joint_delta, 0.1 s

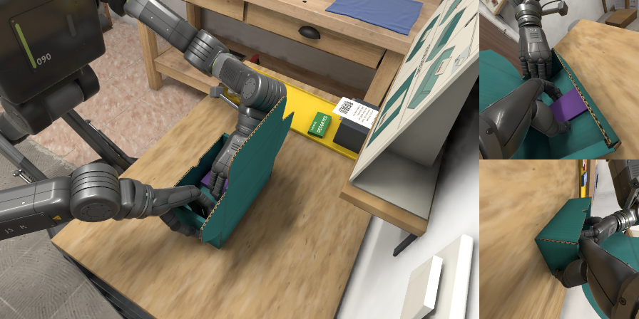R joints 75 48 -72 99 75 -43 -58, 602 -148 28, 68 -4 -73, -1 100 -7, 4, tips 12 40 122, 20 59 125, 4 59 124, -12 58 122, -28 60 109. L joints 72 7 -44 60 75 -84 -54, 587 -18 19, 5 -3 -100, 2 100 -3, 50, tips 15 -12 124, 24 -78 125, 7 -78 125, -10 -42 56, -22 -42 51. Torso joints 218. Base. Camera 788 -374 611, -28 57 -77, 86 51 7

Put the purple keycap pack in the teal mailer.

R500500500499500500499497t501518492i500489496m500495498r500497498l500500500 L503496500486500503491486t501491499i500505500m499505499r500499500l501501500 B500500500
